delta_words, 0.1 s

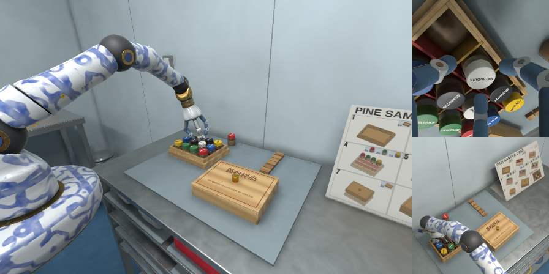R -43 355 852, 29 95 -6, 90 -30 -30, 53, tips 0 -38 147, 28 16 147, -28 17 147. Base. Camera 1282, -2 39 92, 100 5 0

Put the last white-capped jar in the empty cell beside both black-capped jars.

R right 5 up 19 ccw 4 close 1t500503500i500500500m500500500 B500500500
